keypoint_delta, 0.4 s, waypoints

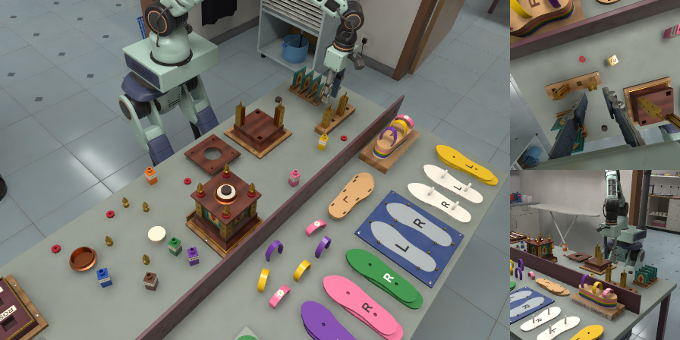R 308 797 1061, -1 100 0, -68 0 -73, 38. Base. Camera 1746, 4 75 66, 100 -6 0

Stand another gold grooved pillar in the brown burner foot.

R509510501502500499502501499 B500500500
